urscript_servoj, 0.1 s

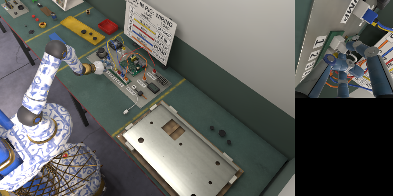R joints -11 45 13 119 32 -48 -20, 634 140 864, 85 -3 -53, 53 0 85, 23, tips 0 29 103, 15 5 147, -14 4 147. Torso joints 521. Base. Camera 64 -827 2118, 38 41 -83, 73 -69 0
servoj([-0.1971, 0.7939, 0.2185, 2.0735, 0.5656, -0.8303, -0.3547])
rq_move(213)
set_thumb([0.000, 0.029, 0.103])
set_index([0.015, 0.005, 0.147])
set_middle([-0.014, 0.004, 0.147])
set_torso([0.521])
set_base([0.000, 0.000, 0.0000])

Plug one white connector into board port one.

servoj([-0.1958, 0.7659, 0.2018, 2.0284, 0.6390, -0.6734, -0.4288])
rq_move(240)
set_index([-0.002, -0.001, 0.139])
set_middle([0.002, -0.001, 0.140])
